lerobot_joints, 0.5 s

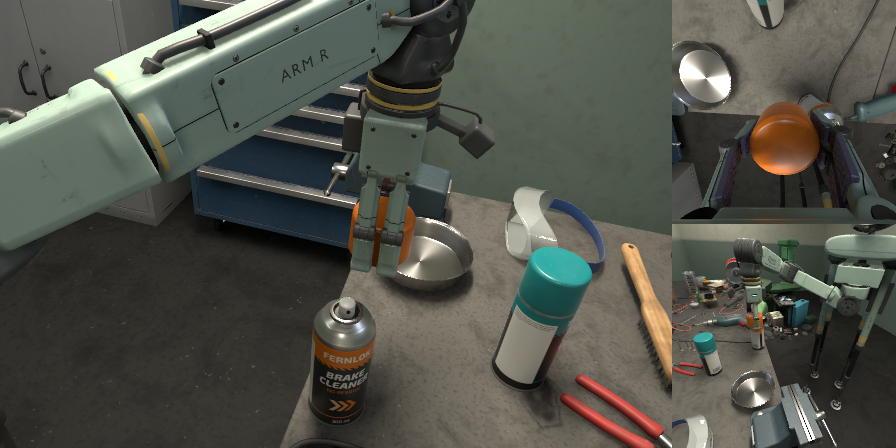R joints 89 108 -73 92 109 -106 -129, 612 -317 192, 0 0 -100, -67 -75 0, 64. Torso joints 592. Camera 340 -662 522, 43 69 -59, 87 -49 7
{"j1.pos": 88.6, "j2.pos": 108.0, "j3.pos": -73.0, "j4.pos": 92.3, "j5.pos": 109.4, "j6.pos": -105.6, "j7.pos": -129.2, "grip.pos": 53, "t1.pos": 591.8}

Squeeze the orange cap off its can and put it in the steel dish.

{"j1.pos": 71.3, "j2.pos": 108.0, "j3.pos": -78.0, "j4.pos": 83.0, "j5.pos": 106.8, "j6.pos": -103.7, "j7.pos": -133.1, "grip.pos": 46, "t1.pos": 591.4}
